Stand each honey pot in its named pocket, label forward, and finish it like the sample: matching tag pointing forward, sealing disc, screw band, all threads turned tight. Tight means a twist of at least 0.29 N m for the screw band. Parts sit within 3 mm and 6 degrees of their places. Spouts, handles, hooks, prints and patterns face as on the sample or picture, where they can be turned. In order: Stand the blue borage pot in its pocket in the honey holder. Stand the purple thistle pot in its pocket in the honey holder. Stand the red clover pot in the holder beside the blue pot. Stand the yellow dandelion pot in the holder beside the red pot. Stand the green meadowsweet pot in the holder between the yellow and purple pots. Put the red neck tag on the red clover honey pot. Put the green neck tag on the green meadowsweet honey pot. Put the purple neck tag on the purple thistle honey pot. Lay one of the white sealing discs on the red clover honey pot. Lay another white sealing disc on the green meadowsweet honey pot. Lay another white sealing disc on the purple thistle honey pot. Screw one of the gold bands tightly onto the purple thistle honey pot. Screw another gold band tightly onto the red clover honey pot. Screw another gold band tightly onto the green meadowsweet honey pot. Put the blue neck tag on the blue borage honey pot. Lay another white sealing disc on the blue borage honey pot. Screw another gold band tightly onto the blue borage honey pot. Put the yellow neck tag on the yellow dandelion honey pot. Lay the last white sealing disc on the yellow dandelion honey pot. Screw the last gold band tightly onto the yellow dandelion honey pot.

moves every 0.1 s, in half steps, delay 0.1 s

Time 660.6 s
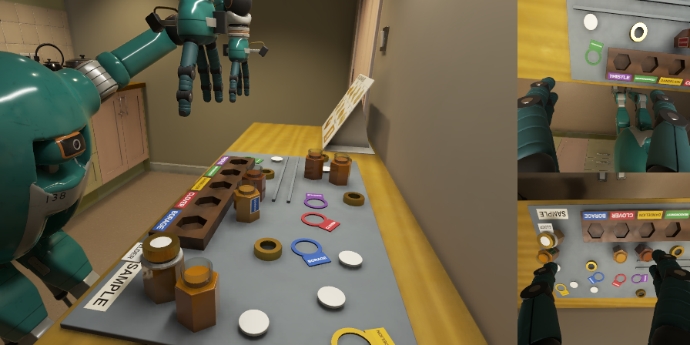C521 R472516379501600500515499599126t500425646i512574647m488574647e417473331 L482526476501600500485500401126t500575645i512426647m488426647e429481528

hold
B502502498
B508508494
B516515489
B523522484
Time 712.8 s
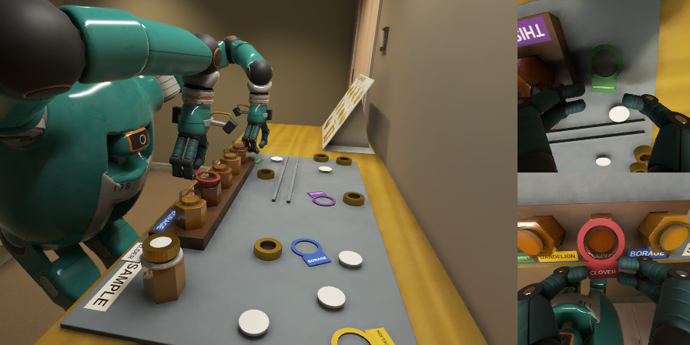C521 R463557397489599501483499401035t500472630i512524631m488524631e440497328 L496569481499600499541502591046t500532630i512470630m488469631e472495551

R500510500497500490500e498502496
R500512500498500492500
R500512500499500494500
R500510500499500494500
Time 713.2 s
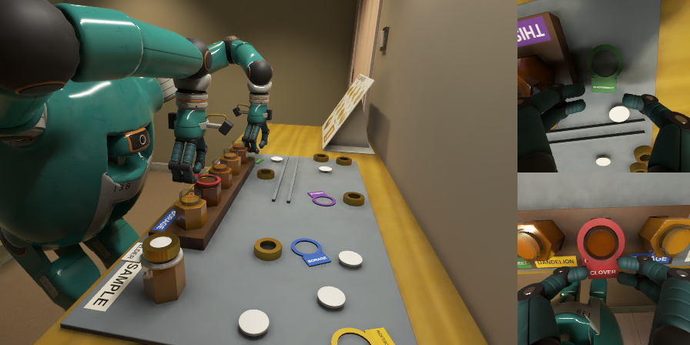C521 R463559397497600500483499401035t500472630i512524631m488524631e439496328 L496569481499600499541502591046t500532630i512470630m488469631e472495551

R497510499
R498508501
hold
R500500500
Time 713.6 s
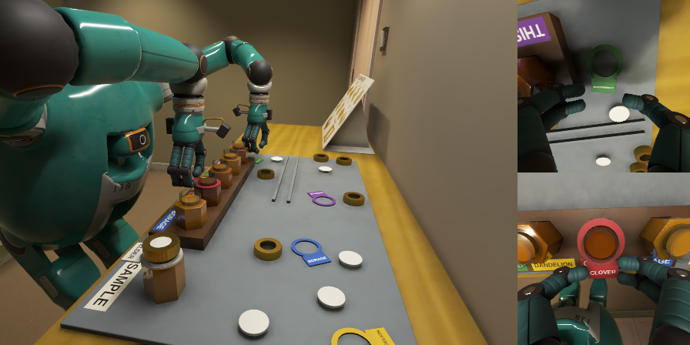C521 R463561397499600499483499401035t500472630i512524631m488524631e439497327 L496569481499600499541502591046t500532630i512470630m488469631e472495551

hold
hold
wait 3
Ri500494498m500493497 L491504518504500498500
R500498500499500498500t500503499i500497499m500497499 L483510537505500497500
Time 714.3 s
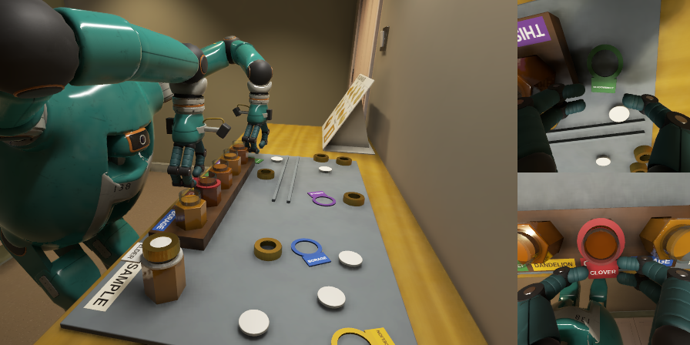C521 R463561397499600499483499401035t500472630i512524631m488524631e439497327 L496569481499600499541501591046t500532630i512470630m488469631e472495551

Rt500499500i500501500m500501500 L480518550507500496500
R500494500t500498500i500502500m500502500 L478526551509500496500
R502478499t500496500i500504500m500504500 L485532532
R511460495i500505500m500506500 L495530512
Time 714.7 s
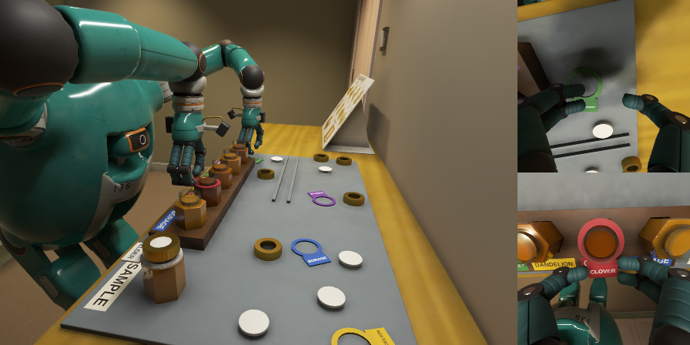C521 R463560397500600499483499401036t500471630i512525631m488525631e439497327 L491574491502600504541495591046t500532630i512470630m488469631e466498557

R539458479t500498500m500504500 L501518502
R567468460
R592480446
R604490440e507512501
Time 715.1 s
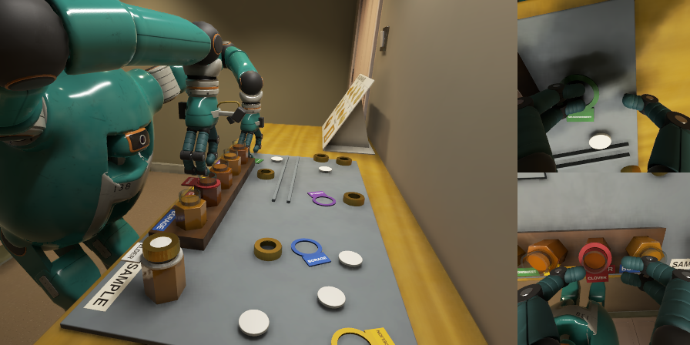C521 R473552391500600499483499401044t500469630i512529631m488529631e437495326 L491577492502600504541495591046t500532630i512470630m488469631e466499557

R609498440502500499500e512510507
R609504440t500501500
R610510437
R610514437
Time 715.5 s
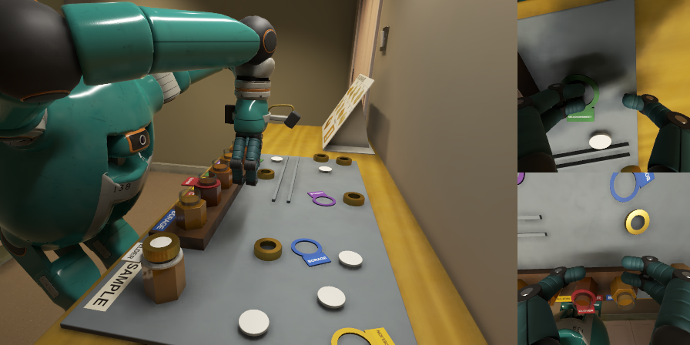C521 R496552377500600500483500401043t500469630i512529631m488530631e440498328 L491577492502600504541495591046t500532630i512470630m488469631e466499557

R609518440
R607520441
R601522446
R590526452501500497500
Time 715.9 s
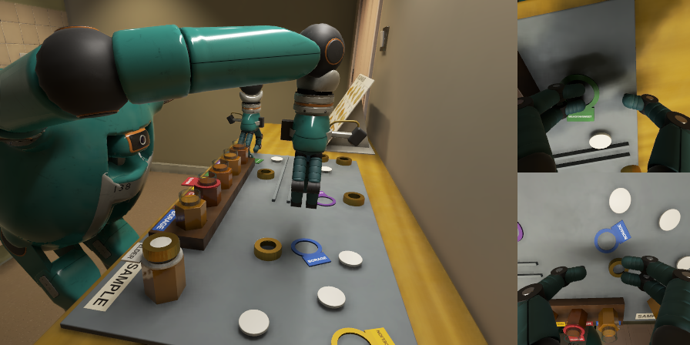C521 R519555364499600500483500401043t500470630i512529631m488530631e449504336 L491577492502600504541495591046t500532630i512470630m488469631e466499557

R576528460
R564528467
R543530479
R523530489
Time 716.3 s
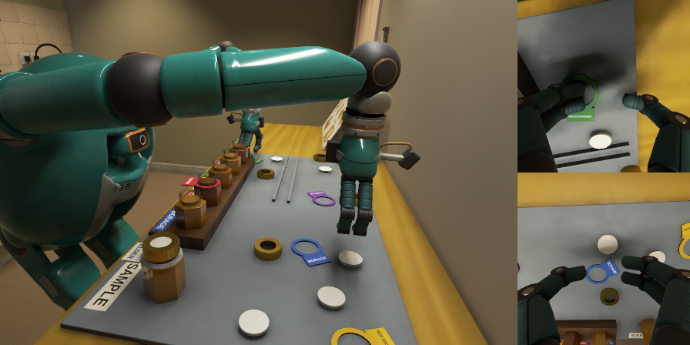C521 R534561355500600501483501402043t500470630i512529631m488530631e459509350 L491577492502600504541495591046t500532630i512470630m488469631e466499557

R511522495
hold
hold
hold
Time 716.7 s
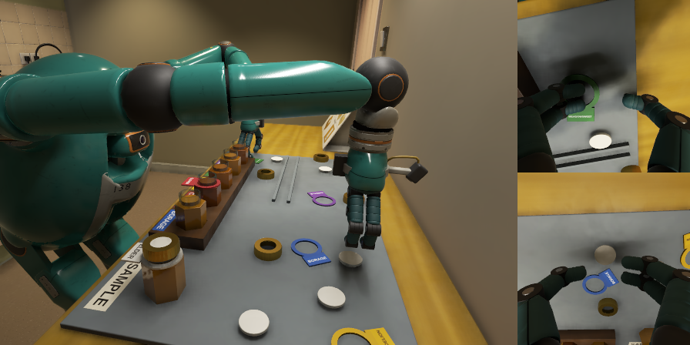C521 R536565354500600500483500401043t500470630i512529631m488530631e462512355 L491577492502600504541495591046t500532630i512470630m488469631e466499557

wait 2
Rt500499500i500501500m500501500
Rt500493507i500507507m500507507
Rt500479515i500522515m500522515
Rt500465516i500533515m500533515
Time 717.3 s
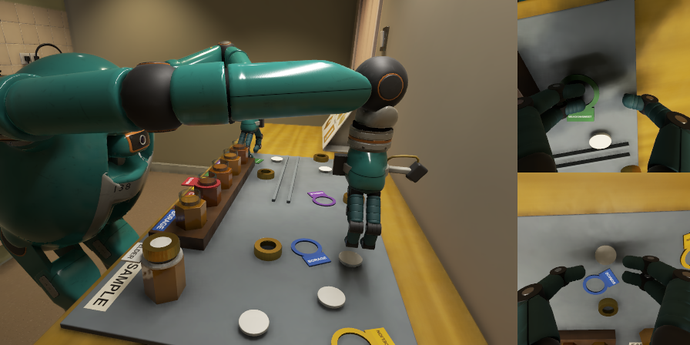C521 R536565354500600500483500401051t500466633i512533635m488534635e462512355 L491577492502600504541495591046t500532630i512470630m488469631e466499557

Rt500466509i500536508m500536508
Rt500478502
Rt500487498
Rt500494499i500504500
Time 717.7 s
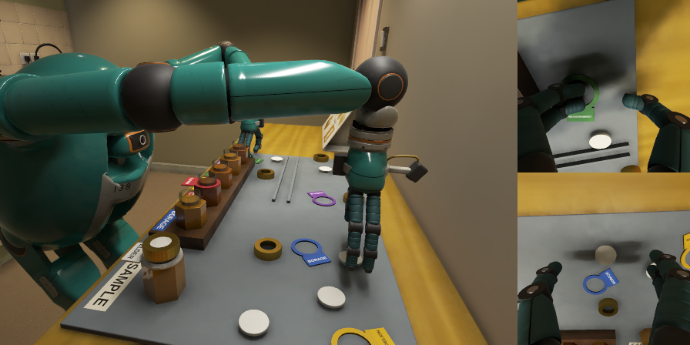C521 R536564354500600500483500401126t500429646i512572646m488572647e462512355 L491577492502600504541495591046t500532630i512470630m488469631e466499557

Rm500501500
hold
hold
L500504500
L500506500502500499500
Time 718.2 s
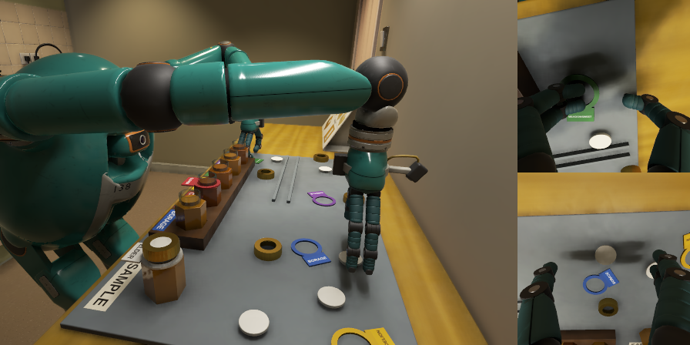C521 R536564354500600500483500401126t500425646i512574647m488574646e462512355 L491577492502600504541495591046t500532630i512470630m488469631e466499557

L500508500
L500508500
L500500500
hold
hold
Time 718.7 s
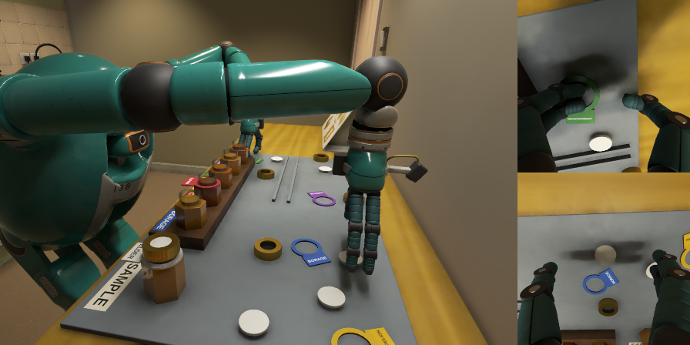C521 R536564354500600500483500401126t500425646i512574647m488574646e462512355 L491578492502600505541495591046t500532630i512470630m488470630e466499557

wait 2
Lm500499500
hold
L504500507
L506500517499500503500
L509500522
L509500522
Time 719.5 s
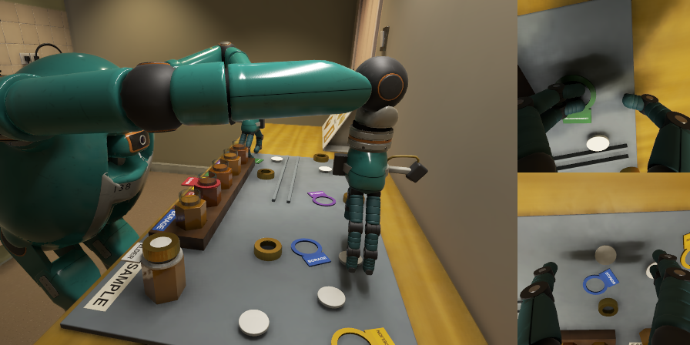C521 R536565354500600500483500401126t500425646i512574647m488574646e462512355 L492578493502600505541495591046t500532630i512470630m488469630e465500558

L510500520
L510500520
L511500522
L511500522m500501500
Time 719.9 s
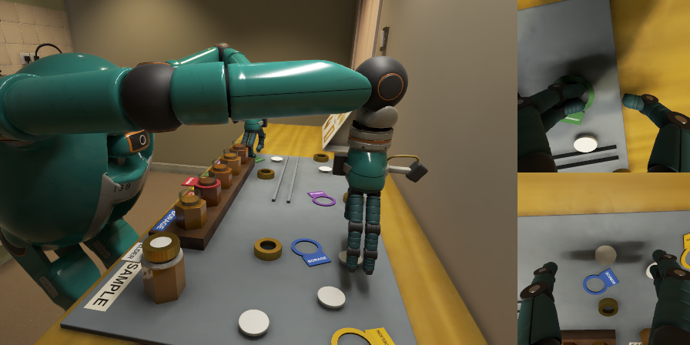C521 R536564354500600500483500401126t500425646i512574647m488574646e462512355 L494578498501600505541495591046t500532630i512470630m488469630e462501561

L510500520
L510498520
L505488511500504500500
L501478497500510500500
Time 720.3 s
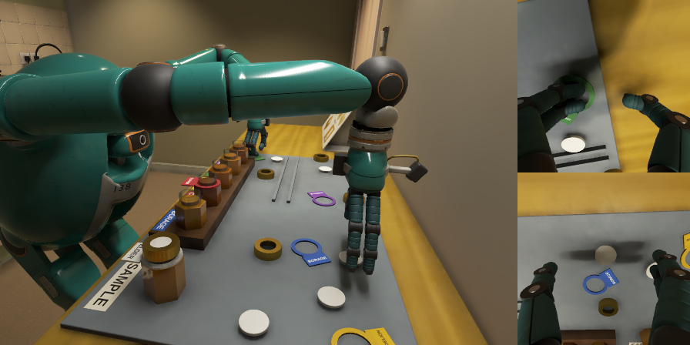C521 R536565354500600500483500401126t500425646i512574647m488574646e462512355 L496578502502600505541495591046t500532630i512470630m488469630e459502563

L500472473498530501500
L500472451495554504500
L500476442494564505500
L501484444494560505500
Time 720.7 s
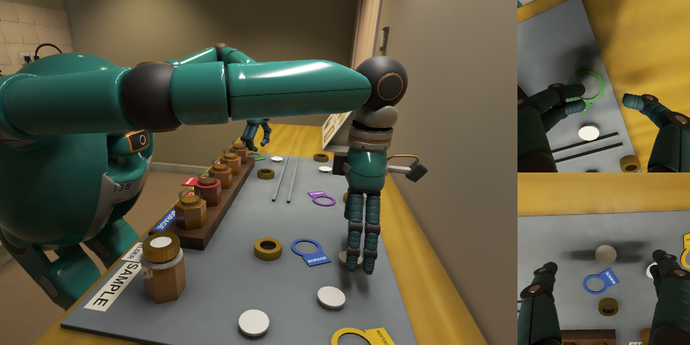C521 R536564354500600500483500401126t500425646i512574647m488574646e462512355 L496572497501600503560497580046t500532630i512470630m488469630e461500561

L500490455495546504500
L501494466497532504500e524486477
L500498482498518501500
hold
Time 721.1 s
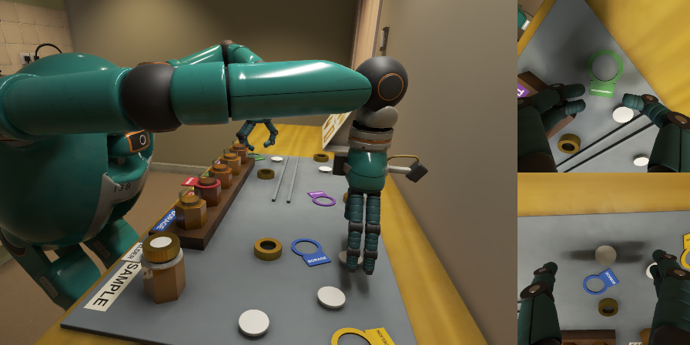C521 R536564354500600500483500401126t500425646i512574647m488574646e462512355 L496570487498600499585502553046t500532630i512470630m488469630e468498555

L500500500500500500500
hold
L500500500
L498512501500502500500
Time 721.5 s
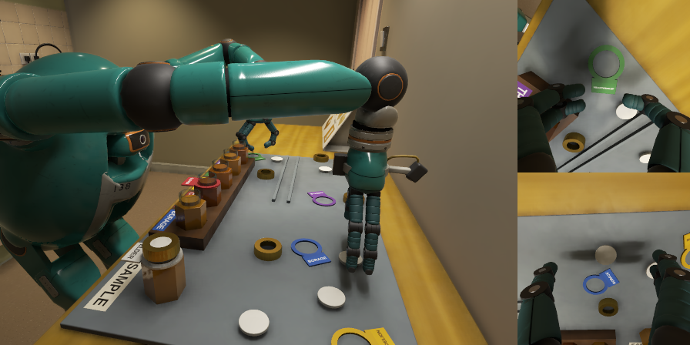C521 R536565354500600500483500401126t500425646i512574647m488574646e462512355 L496570487499600499586502551046t500532630i512470630m488469630e468497555

L498528501500506500500
L498536501500506500500
L499538503500504500500
L501530502
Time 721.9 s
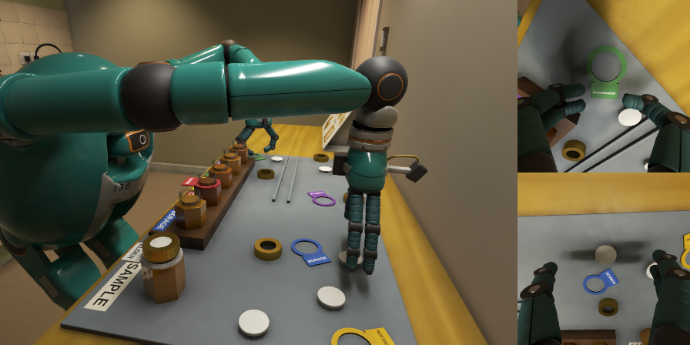C521 R536565354500600500483500401126t500425646i512574647m488574646e462512355 L496574487498600499588502548046t500532630i512470630m488469630e469498554

L500520500
hold
L500504500
Lm500499501
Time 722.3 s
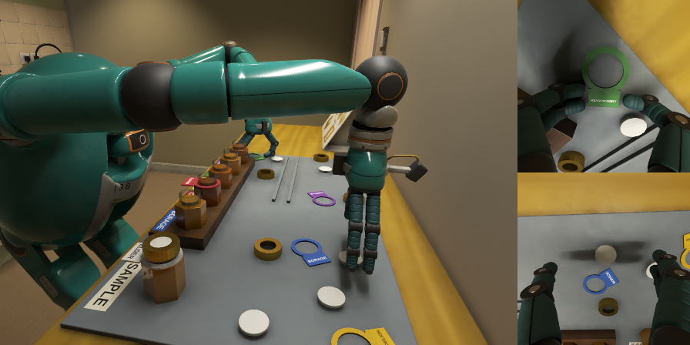C521 R536564354500600500483500401126t500425646i512574647m488574646e462512355 L496578487499600499588501548046t500532629i512470630m488469630e470499554

Li500499501
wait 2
L500506500t500496501i500502501m500502501
Lt500493500i500505500m500505500
hold
Li500505500m500505500
L501504502i500505500m500505500
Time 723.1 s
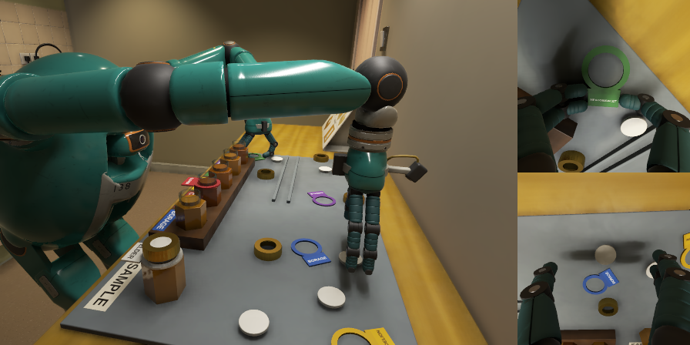C521 R536565354500600500483500401126t500425646i512574647m488574646e462512355 L496578487499600499588502547038t500527629i512473630m488473630e470499554

Lt500503500
Lt500501500i500501500m500501500
Lt500499499i500501499
L501502502
L501498502t500496500i500502500m500502500
L500492500
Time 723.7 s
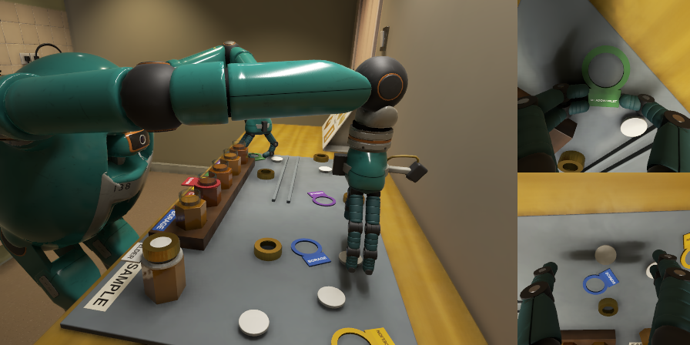C521 R536565354500600500483500401126t500425646i512574647m488574646e462512355 L496579487499600499588502547036t500528629i512474630m488474630e470499554

L500486500
L499474498500504500500t500496499i500504499m500503499
L498462496500512500500t500496498m500504499
L492444488500534500500t500495498i500505499
